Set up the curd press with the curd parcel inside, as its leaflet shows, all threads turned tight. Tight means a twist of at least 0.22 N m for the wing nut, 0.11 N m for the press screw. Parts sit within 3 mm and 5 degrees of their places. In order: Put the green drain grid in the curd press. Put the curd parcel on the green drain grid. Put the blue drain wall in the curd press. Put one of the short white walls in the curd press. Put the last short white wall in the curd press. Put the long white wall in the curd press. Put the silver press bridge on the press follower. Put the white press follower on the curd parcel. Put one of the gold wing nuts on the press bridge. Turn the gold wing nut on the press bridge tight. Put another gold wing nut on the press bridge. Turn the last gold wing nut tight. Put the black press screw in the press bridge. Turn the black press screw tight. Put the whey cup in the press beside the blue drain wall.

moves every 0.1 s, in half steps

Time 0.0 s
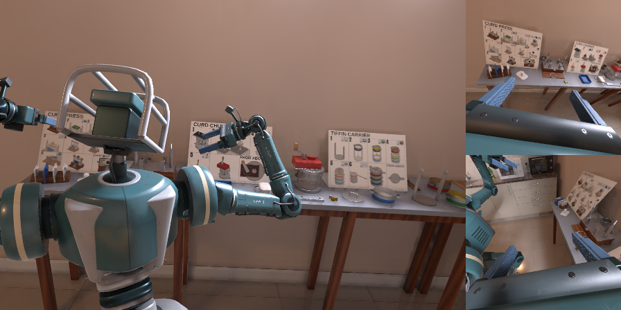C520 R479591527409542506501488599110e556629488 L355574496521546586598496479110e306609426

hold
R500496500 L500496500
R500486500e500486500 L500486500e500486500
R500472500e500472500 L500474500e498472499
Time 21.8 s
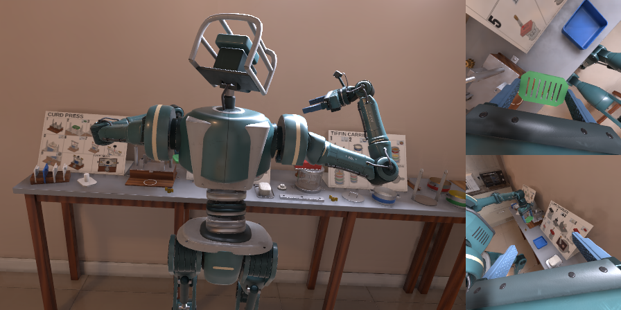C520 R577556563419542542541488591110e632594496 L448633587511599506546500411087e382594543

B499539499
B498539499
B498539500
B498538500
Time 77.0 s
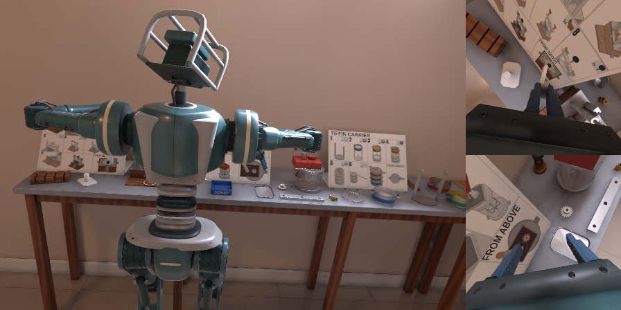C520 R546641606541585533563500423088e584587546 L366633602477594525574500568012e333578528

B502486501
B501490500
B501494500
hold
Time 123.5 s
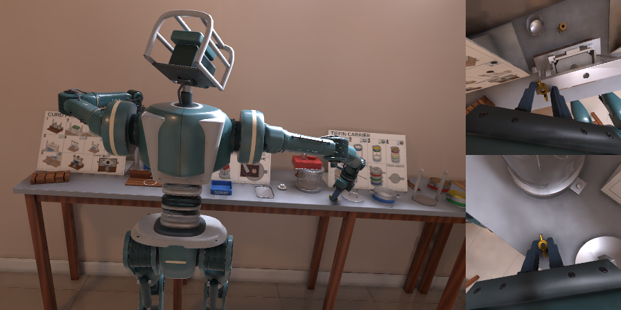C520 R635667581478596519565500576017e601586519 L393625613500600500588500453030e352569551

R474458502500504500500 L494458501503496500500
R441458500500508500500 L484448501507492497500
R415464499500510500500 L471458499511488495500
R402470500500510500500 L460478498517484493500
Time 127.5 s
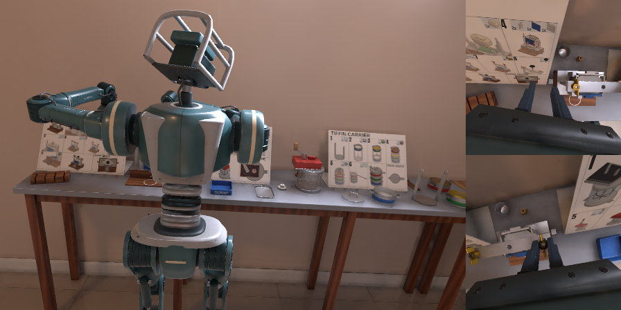C520 R438620617500596530600500501017e508581579 L371614613505594534599500484030e338570527

hold
hold
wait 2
R499506502
R499510502
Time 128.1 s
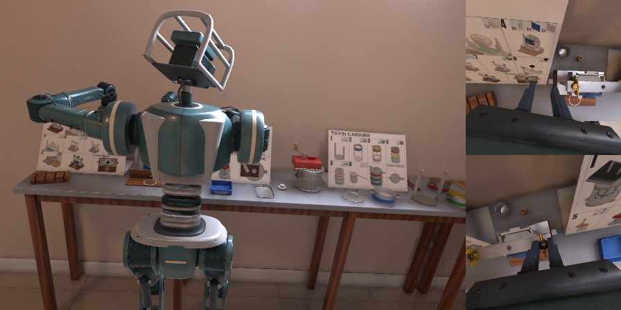C520 R438621617500596530600500501017e508581579 L371614613505594534599500484030e338570527

R499514502
R499514502
R500514500
R500514500
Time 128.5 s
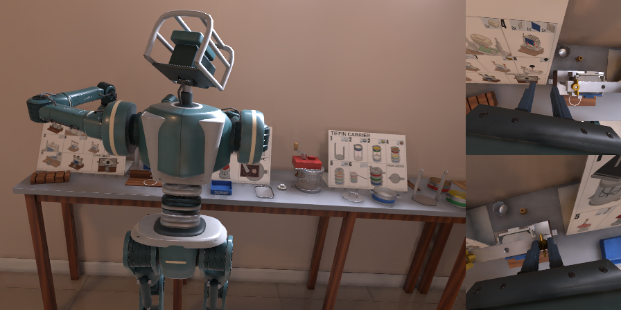C520 R437624617500596530600500501017e508583579 L371614613505594534599500484030e338570527

hold
hold
L500500500
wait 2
R502502501502500501523
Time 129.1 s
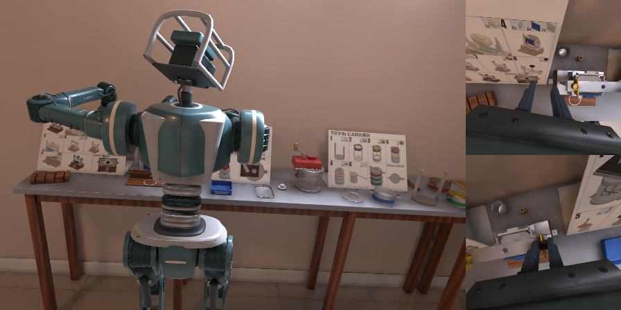C520 R437625617500595530600500501017e508583579 L371614613505594534599500484030e338570527

hold
R500500500500500500500
R498500499
hold
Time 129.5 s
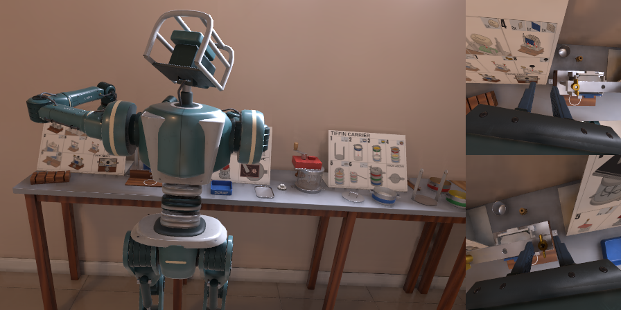C520 R437625617499595530600500501040e508583579 L371614613505594534599500484030e338570527

hold
R500498500493500500500
R498496499483500500500
R498496499476500500500
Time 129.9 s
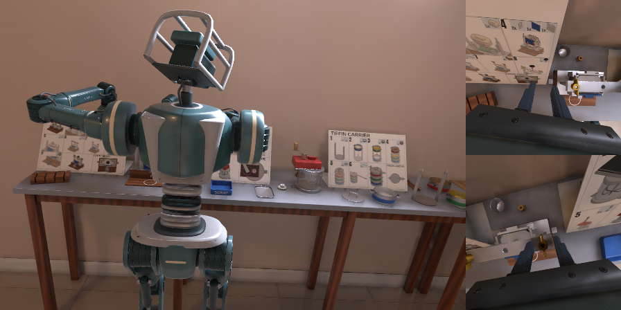C520 R437625617499598522600500501040e507583579 L371614613505594534599500484030e338570527

R501496498474500499500
R500494500474500499500
R500492500474502499500
R506492509480502501500
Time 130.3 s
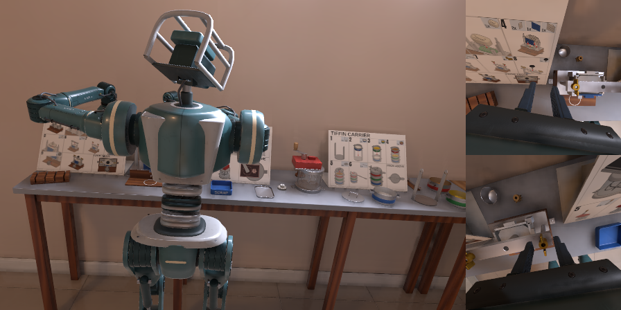C520 R438623617500600502600500500040e501581577 L371614613505594534599500484030e338570527

R518494523
R528496527
R532498520
R531500508
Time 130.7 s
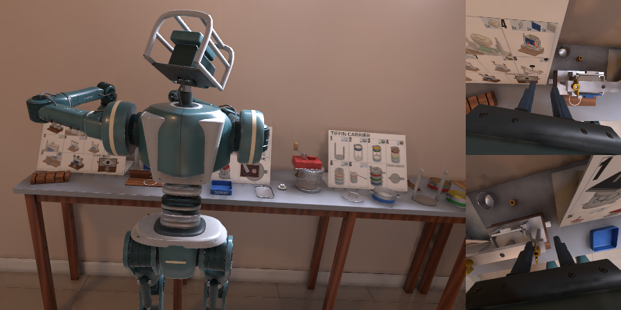C520 R443623622500600500600500500041e502579578 L371614613505594534599500484030e338570527

R532500496
R528500481
R515500462
R502500455
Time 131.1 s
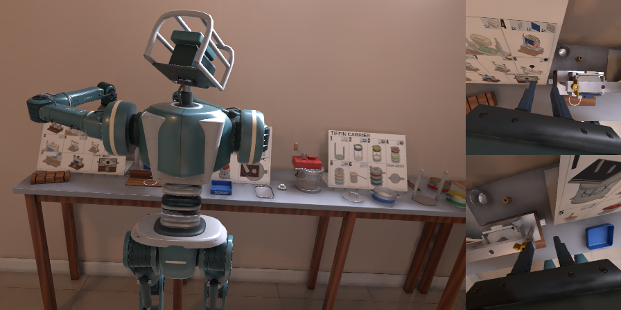C520 R447623617500600500600500500040e511582580 L371614613505594534599500484030e338570527

R492500460
R481500472498498499500e494496498
R470502486e478486497
R467502499e469482495
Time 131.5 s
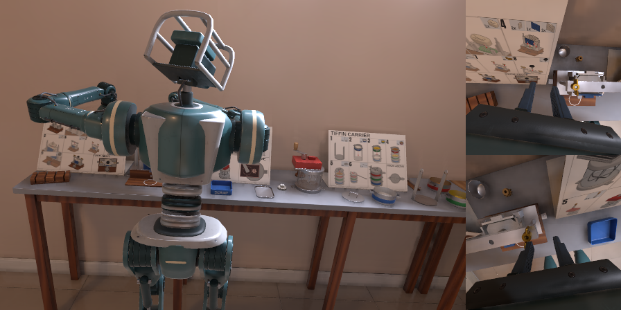C520 R443623612500600500600500500039e510581580 L371614613505594534599500484030e338570527

R470502508e466492493
R480500525
R490500545
R503502548
